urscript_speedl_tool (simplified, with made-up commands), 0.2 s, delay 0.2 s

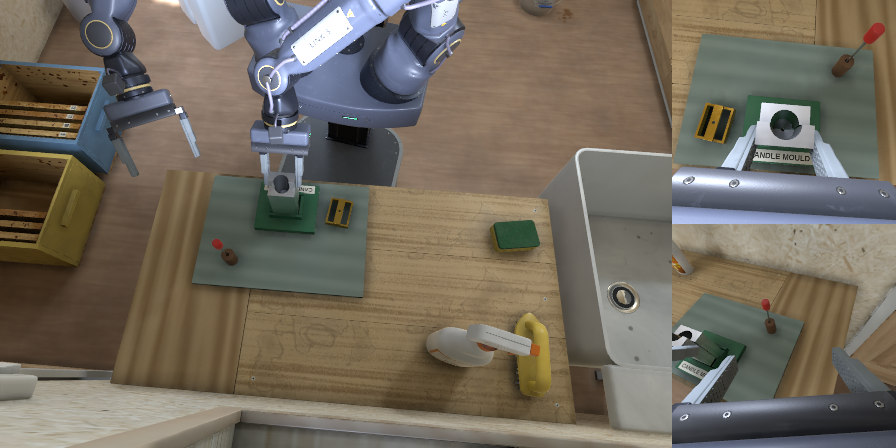R -322 661 389, 27 67 -69, -93 0 -36, 110. L -103 740 391, -4 87 -50, -100 0 8, 56. Base. Camera 1647, 1 93 36, 100 -1 0

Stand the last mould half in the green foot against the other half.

right: speedl(in_tool([0.000, 0.000, 0.000, 0.00, 0.00, 0.00]), a=5)
right: rq_move(0)
left: speedl(in_tool([-0.015, 0.000, 0.031, 0.00, 0.00, 0.00]), a=5)
left: rq_move(160)
set_base([0.000, 0.000, 0.00])
